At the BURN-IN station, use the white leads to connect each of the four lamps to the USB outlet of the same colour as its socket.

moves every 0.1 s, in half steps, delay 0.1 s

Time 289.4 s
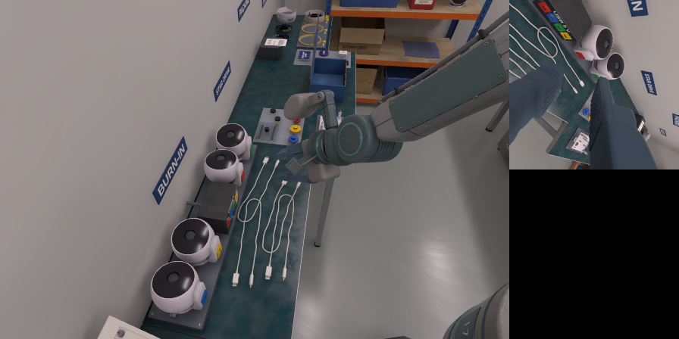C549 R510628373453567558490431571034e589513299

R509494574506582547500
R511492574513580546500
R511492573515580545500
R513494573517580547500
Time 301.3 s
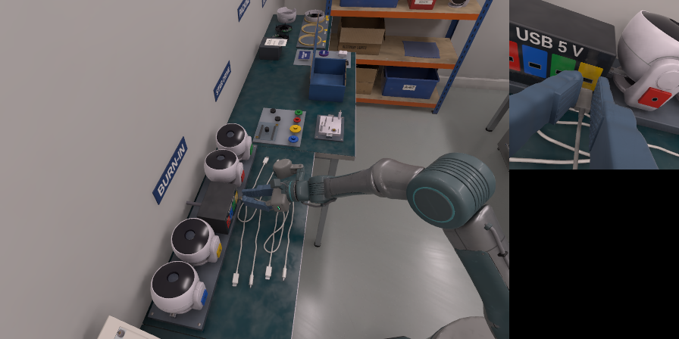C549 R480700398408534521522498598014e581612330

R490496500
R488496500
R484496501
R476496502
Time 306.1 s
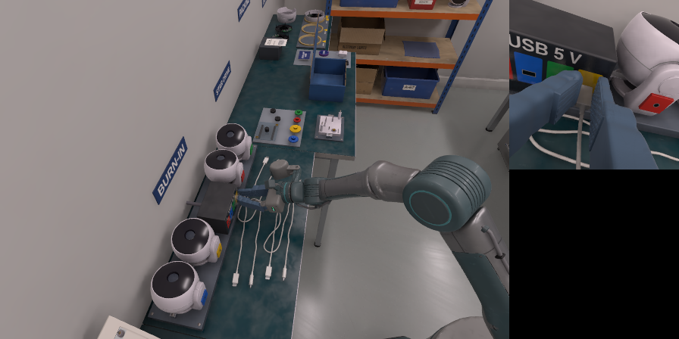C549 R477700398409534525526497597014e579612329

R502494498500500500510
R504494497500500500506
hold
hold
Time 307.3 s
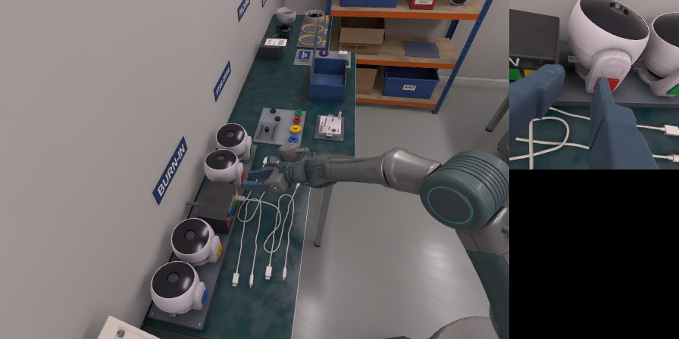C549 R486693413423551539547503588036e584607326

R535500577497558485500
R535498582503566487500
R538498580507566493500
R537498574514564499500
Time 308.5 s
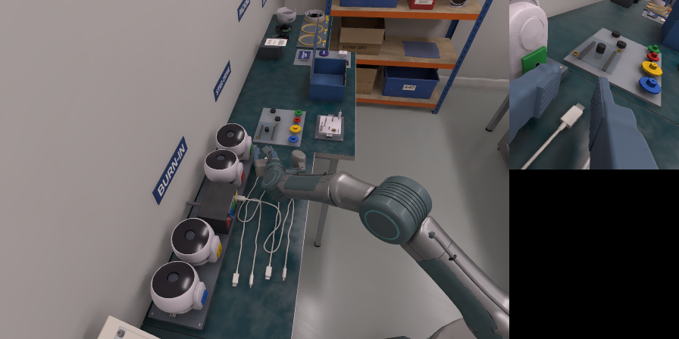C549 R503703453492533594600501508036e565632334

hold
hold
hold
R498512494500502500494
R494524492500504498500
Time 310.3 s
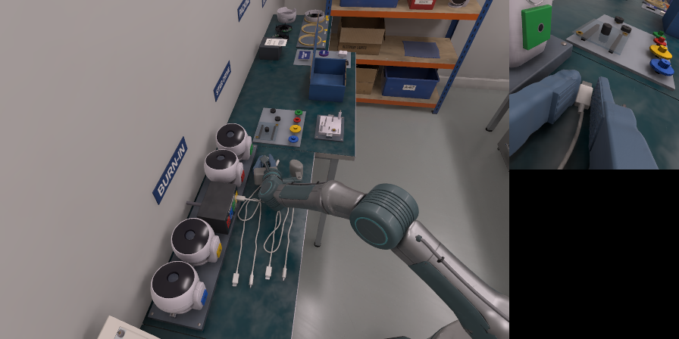C549 R502713452495532595600499505015e561639335

hold
hold
hold
R500474498500498502500
R500442498500496502500
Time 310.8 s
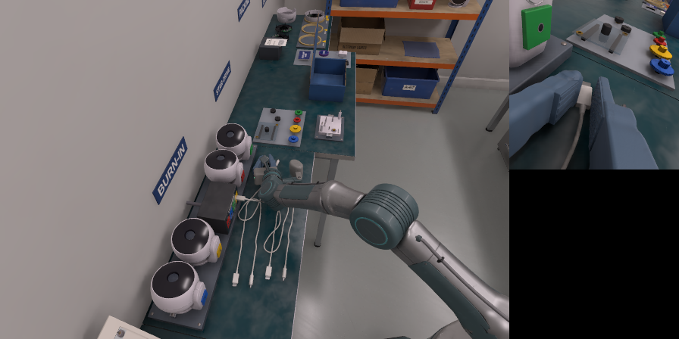C549 R502713452495532595600500505014e561640335

R500410494490488499500
R497404484478478495500
R492426457471468489500
R487460431470458487500
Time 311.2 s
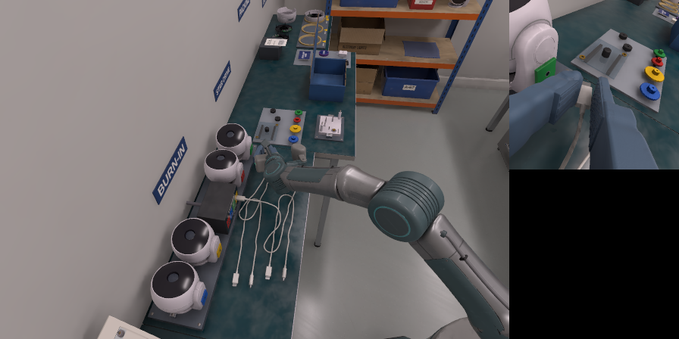C549 R501695450485542590598498517014e567626332

R483484412474448491500
R482496403479442494500
R482500397484438501500
R483502392487436506500
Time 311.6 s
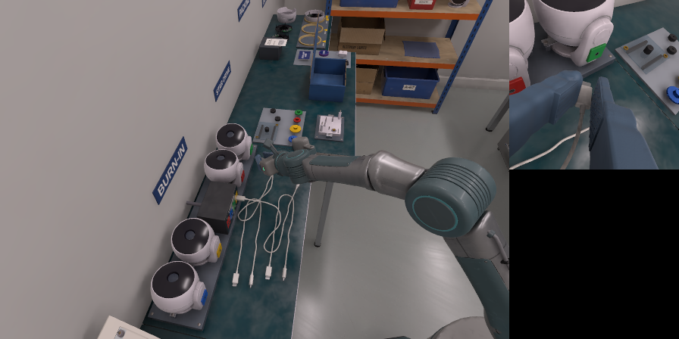C549 R497692431457558569584497554014e578610325

R487504395491440508500
R487502400498446514500
R487502406503454517500
R488498415507460520500
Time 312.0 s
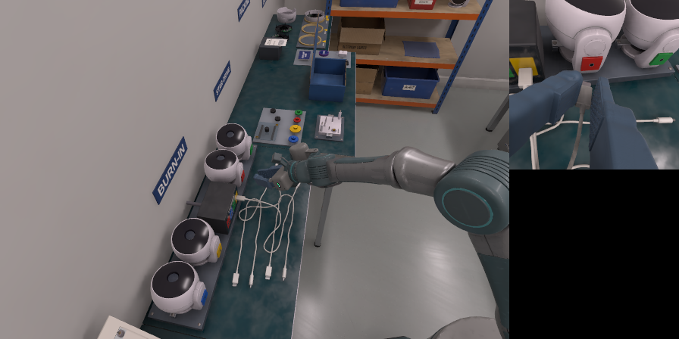C549 R494692410429556543554505584014e587602322

R485498415513466523500
R485500415516472523500
R477514435517480520500
R467530458515486517500
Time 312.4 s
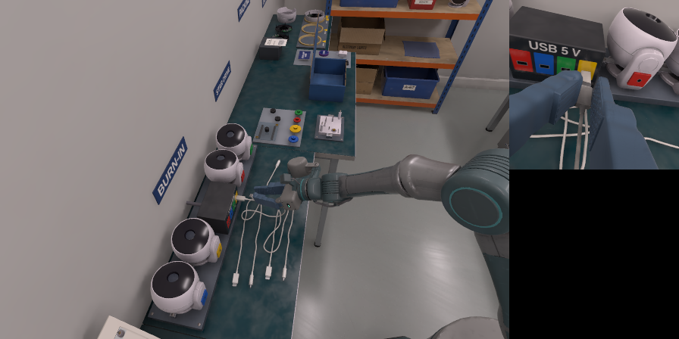C549 R490692393413540529533503594014e588600320

R467536479511490511500
R477528493
R489514497
hold
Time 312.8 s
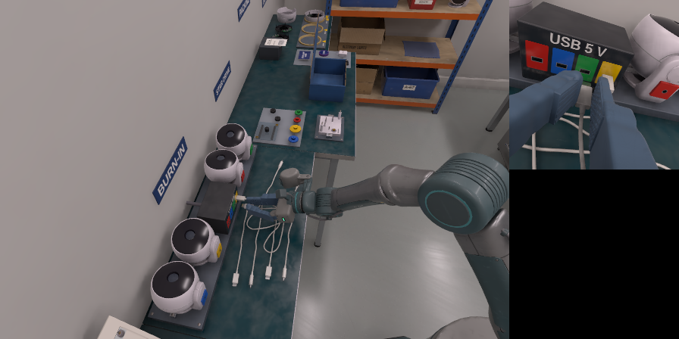C549 R484699389409532526527498596014e583607324

hold
hold
R490496500502498500500
R480496501
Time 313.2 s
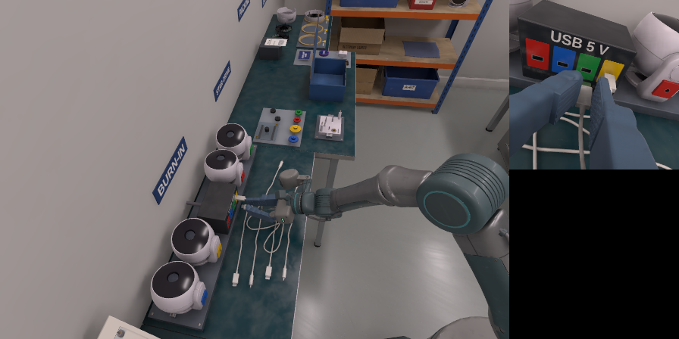C549 R484700389409532526527498596014e582607325

R478498501
R482496500
R488496500
R490498500
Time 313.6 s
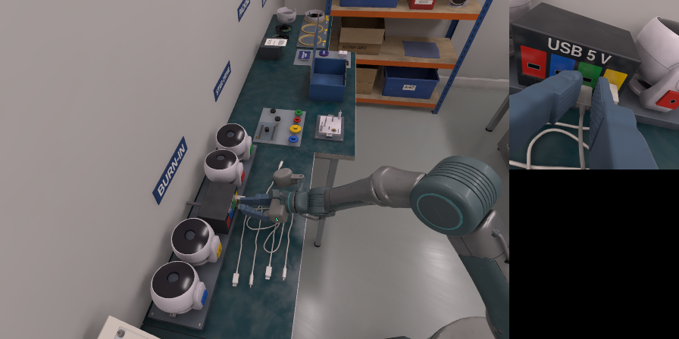C549 R479699390409532526526498596014e580609325

R490498500
R488496500
R482496502
R474496503
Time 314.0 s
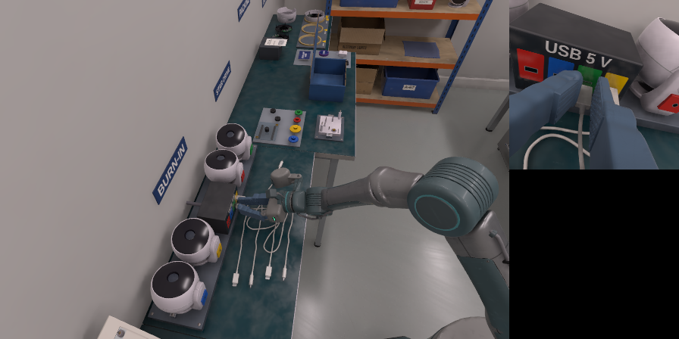C549 R477700390409533525526498596014e579610325

R464496505
R460498506
R463498508
R475498505
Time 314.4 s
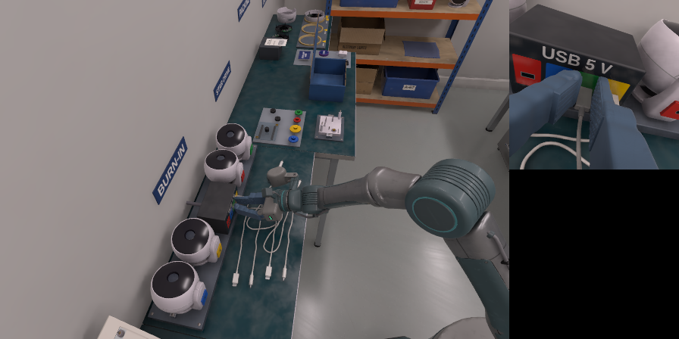C549 R475700391409534525525498597015e577611326

R488498502
R500496500
R506498497
R507498497
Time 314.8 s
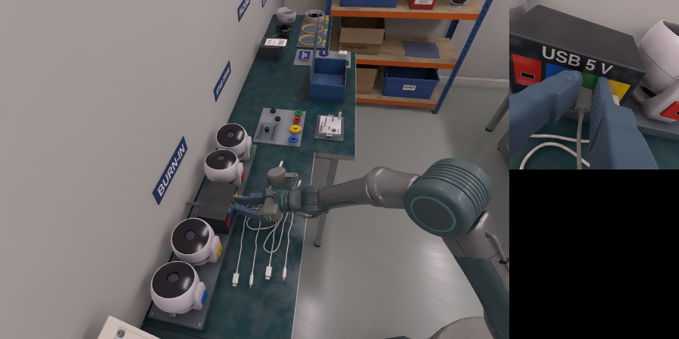C549 R475700391409533525526498597015e578611326

hold
hold
R504494497500500500500
hold
hold
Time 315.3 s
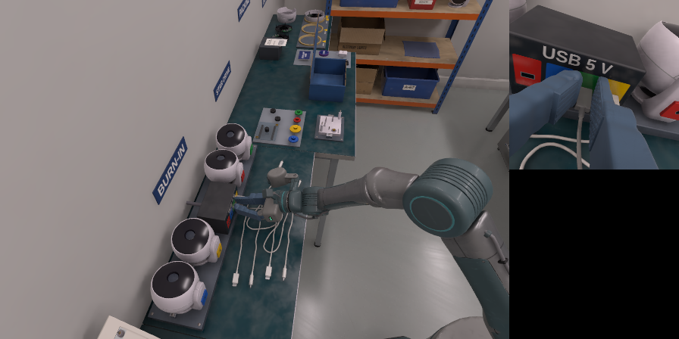C549 R475700391409532525526497597015e578611325

hold
R504496497500500500510
R504496497500500500505
hold
hold
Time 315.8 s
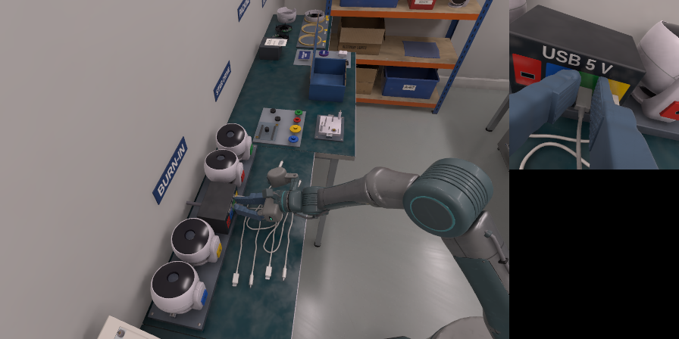C549 R475700391409532525526497597020e578611325

R506488499
R516472499500502502500
R528460511498508498500
R539464535490516488500
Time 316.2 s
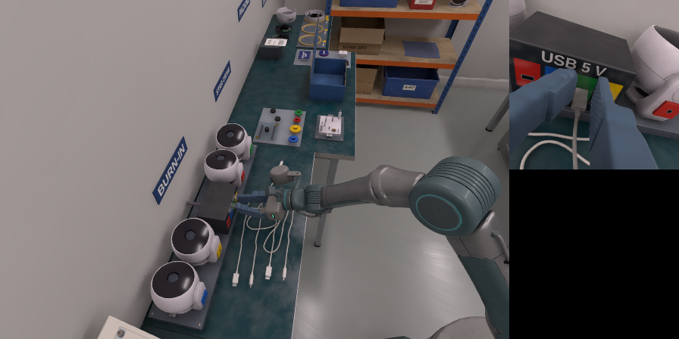C549 R477696391409532526527498596020e579609325

R544476557483526479510
R545490567479534476500
R542500569481540474500
R542502571485548476500
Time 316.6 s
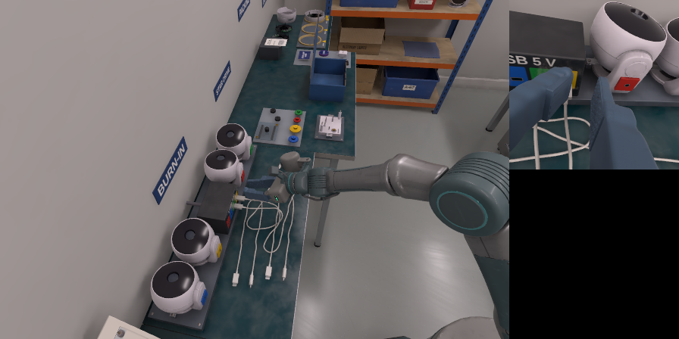C549 R487693404422549539547504588030e585603321

R540500567490552480500
R537500558495548483500
R535498553498546487500
R535498554501550490500
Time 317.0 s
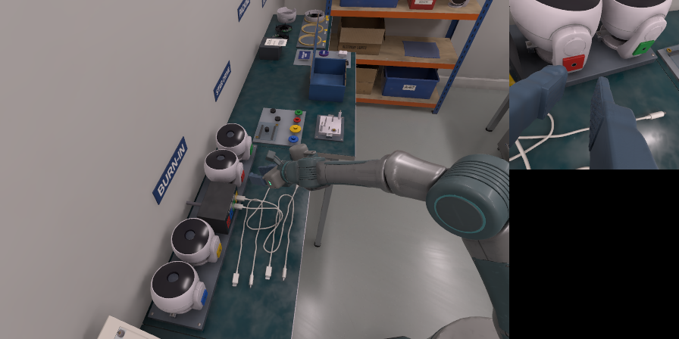C549 R495693418447561559575502566030e583603320

R539498560504558491500
R543498566512562493500
R544498567520562497500
R544500569527562503500
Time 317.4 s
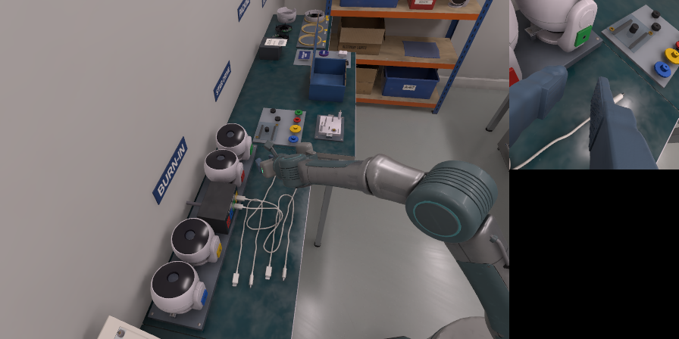C549 R504693433480560577596495529030e577609322

R544504569535558508500
R537520557537550508500
R525544536534538505500
R513554518524524501500
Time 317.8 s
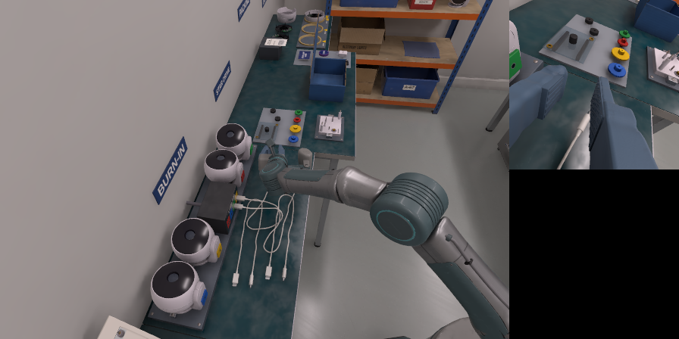C549 R512696447511540591599499488030e567623328

R505546507
R502526502504504499500
hold
hold
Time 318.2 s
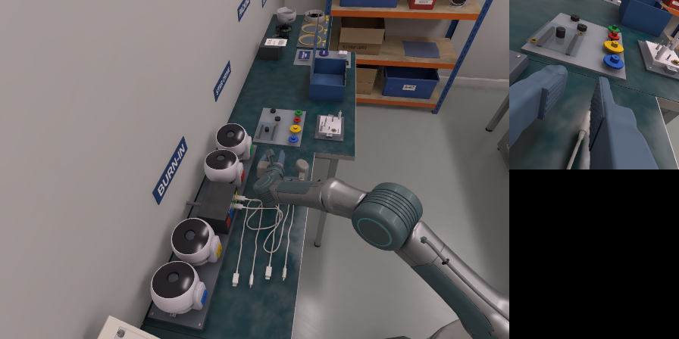C549 R513705449519532593598500480030e561635332

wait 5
R499496496
hold
hold
hold
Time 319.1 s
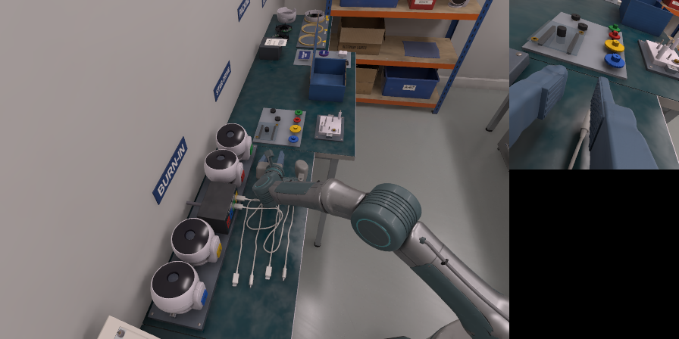C549 R513705448519532593598500480030e561636332

R515510491500508500490
R525524483500514500500
R517528486500510500500
R507524494
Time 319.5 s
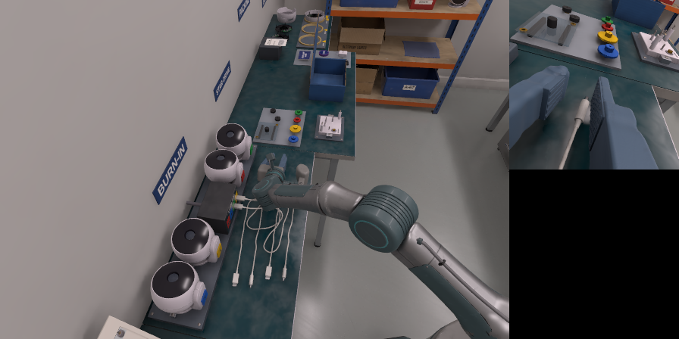C549 R516708447524533591597500474021e560637332

R501518498
R501510498
R501504498
R501504498
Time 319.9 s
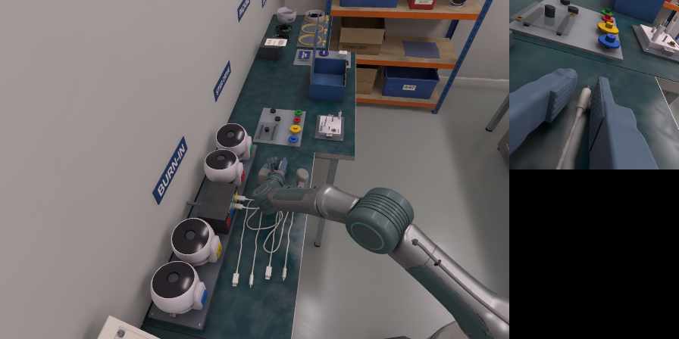C549 R516712446525532591597500474020e559640333

R501502498
hold
R501500498500500500480
hold
hold
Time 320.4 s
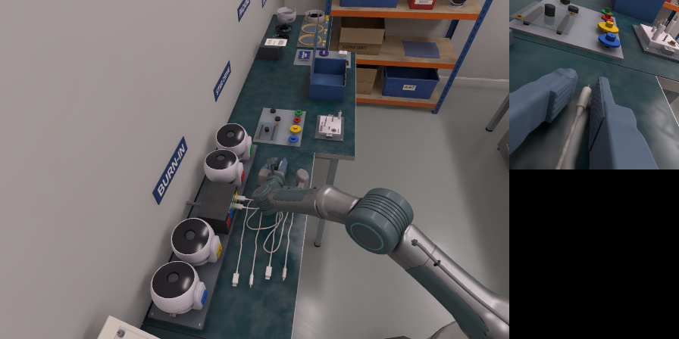C549 R516713446525532591597500474018e558641333

hold
hold
hold
R501478498501500502500
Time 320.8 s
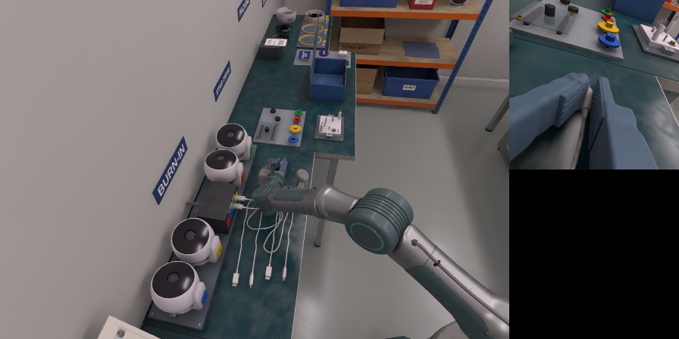C549 R516713446525532591597500474008e558641333

R501454498499496502500
R498440499486476502500
R493442498470454498500
R491448498465440498500
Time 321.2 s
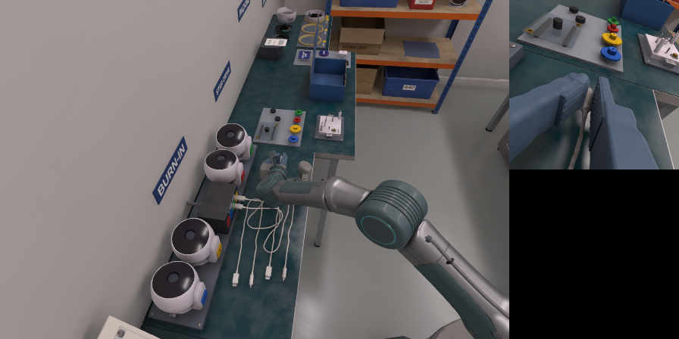C549 R515704447514538591599499486008e562632332

R490456496470436501500
R486462499478436504500
R481466503484436507500
R477474508491438510500
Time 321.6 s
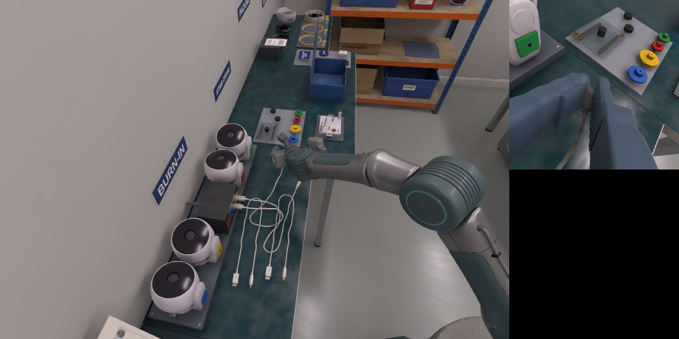C549 R513696447473555579595500532008e579614330

R474482512496438511500
R471490516503440512500
R471494516508440515500
R470500513512440518500
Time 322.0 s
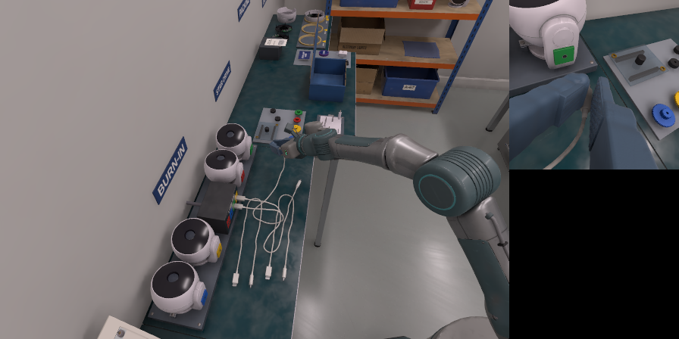C549 R507693450438553558571507570008e588615337

R470508509515442520500
R469514506519444521500
R470520502521450521500
R476522499516466516500
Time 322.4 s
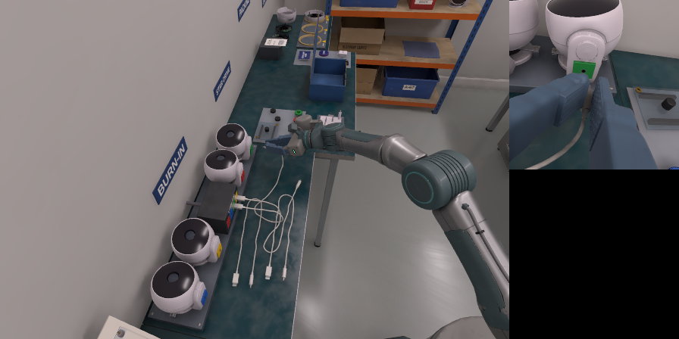C549 R500696452413539531535504593008e591630351

R482520500509484509500
R491510499
R497502497503498501500
hold
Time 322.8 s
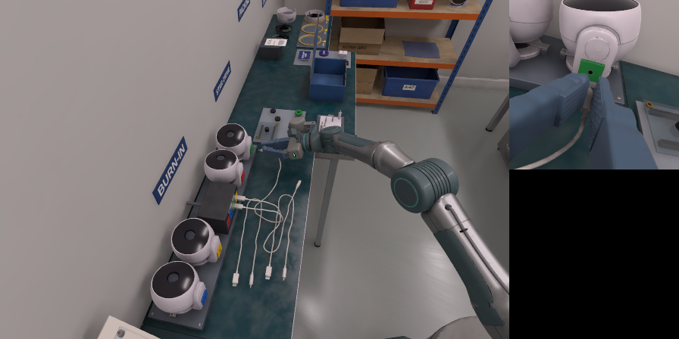C549 R496700453408532523524500597008e591643357

R501498498500500500500
hold
R492498500
R482496503499500498500
R480496502
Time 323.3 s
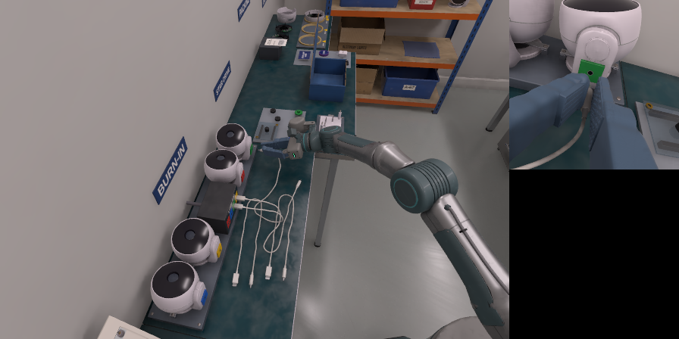C549 R495700453408532522524500597007e590644357

R484494501
R485496500
R487498500
R489496499
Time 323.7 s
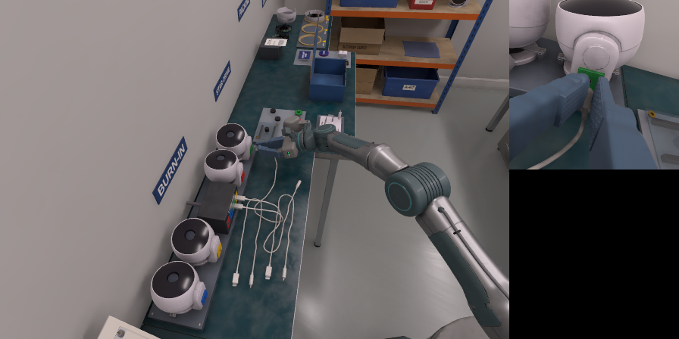C549 R491700454408533522524500597007e588648358

R489494499
R484494501501500504500
R480498502
R480498502501500504500
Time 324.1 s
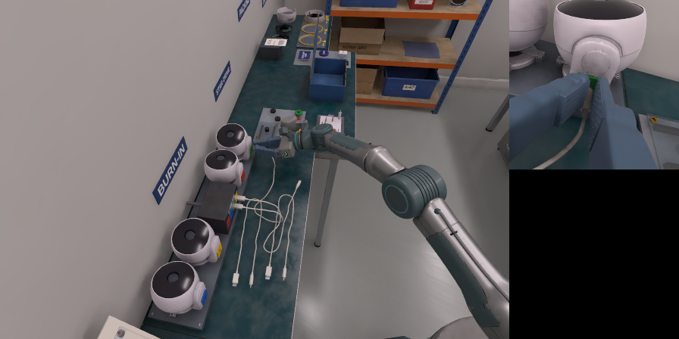C549 R489700454408533522524500597007e587650358

R482498502
hold
hold
R491498499
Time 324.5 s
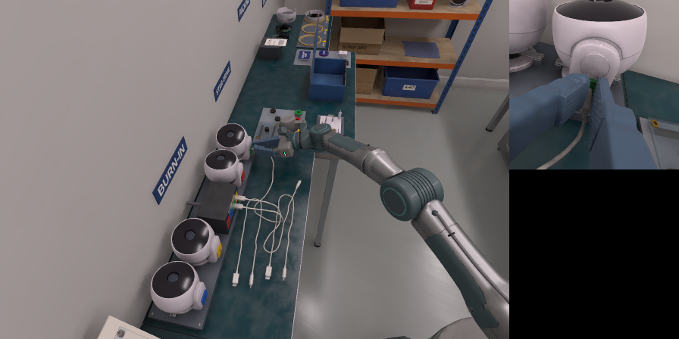C549 R488700455408532522523501597007e586653358

R497498499
R501496497
R503496497
R503496495
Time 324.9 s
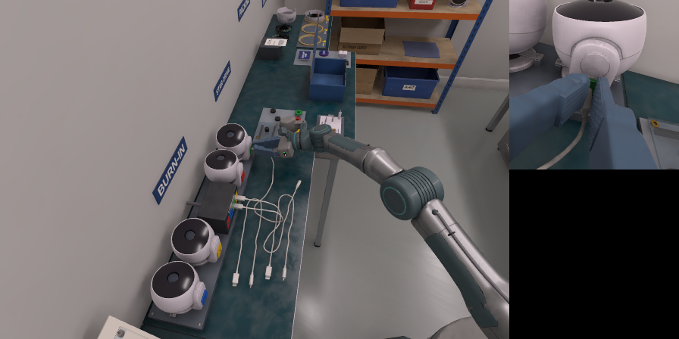C549 R488700455408531522523501597007e586652358

hold
hold
hold
hold
R505496496
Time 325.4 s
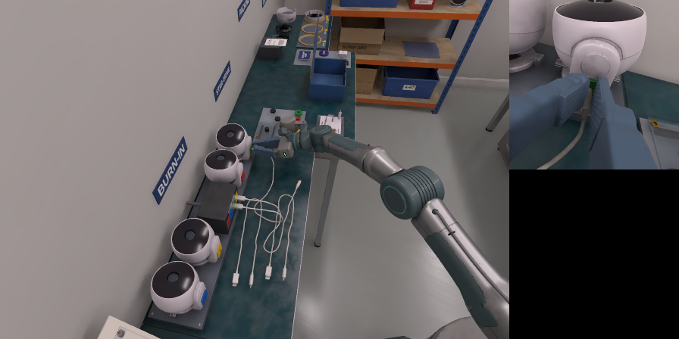C549 R488700455407531522524501597007e586651358

hold
hold
R501496496
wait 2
R503496497
R503496497500500500510
R503496497500500500509
hold
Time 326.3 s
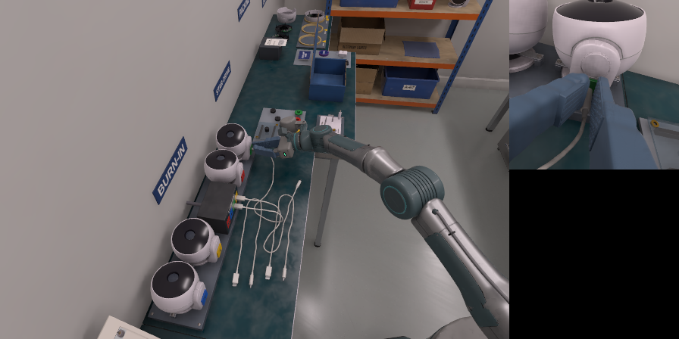C549 R488700455408531522524501597012e586651358

hold
R505488494
R513468490
R517454474502498499500
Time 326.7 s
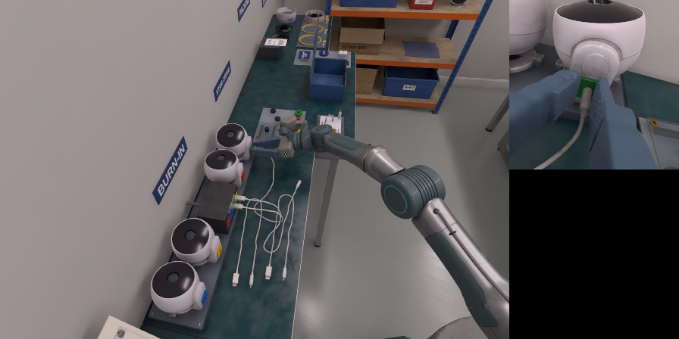C549 R489698454408531522524501597017e587650358

R511460436498492494500
R502474404493484491516
R493486386493478491500
R491496380496474493500
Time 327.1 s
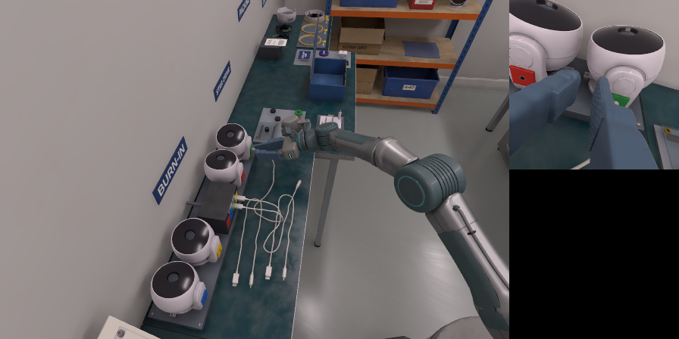C549 R490691439407535514516502599018e589635352

R489500377499472494500
R492498377501470496500
R490498374501468496500
R489498374502466498500
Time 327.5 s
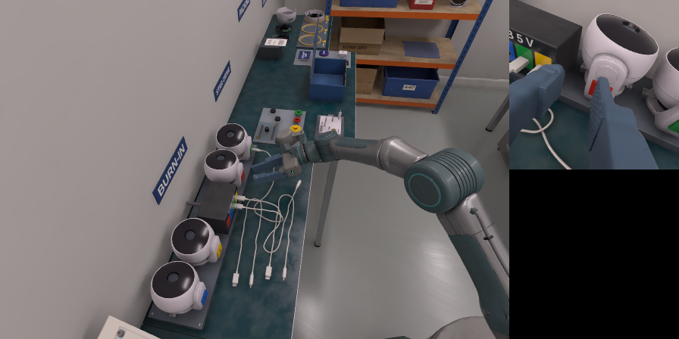C549 R488692413408538496496502600033e588622344

R490498374502464500500
R492496375504464502500
R490496375504462503500
R490498374503462503500
